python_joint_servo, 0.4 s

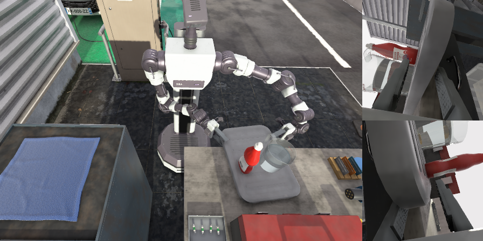R joints -3 -7 -59 111 26 -20 74, 435 205 914, 82 57 0, 0 0 100, 46. L joints 5 76 -26 64 -45 86 110, 404 455 912, 41 -91 1, 0 0 -100, 46. Torso joints 673. Camera 932 -44 1753, -61 1 -79, -1 100 1
right.servo_j([-0.046, -0.115, -1.032, 1.933, 0.452, -0.355, 1.294])
right.gripper.move(0.046)
left.servo_j([0.085, 1.330, -0.451, 1.119, -0.781, 1.508, 1.928])
left.gripper.move(0.046)
torso.move(0.673)

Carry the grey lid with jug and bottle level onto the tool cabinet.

right.servo_j([-0.015, -0.116, -1.083, 1.916, 0.540, -0.350, 1.291])
left.servo_j([0.193, 1.347, -0.610, 1.109, -0.664, 1.546, 2.010])
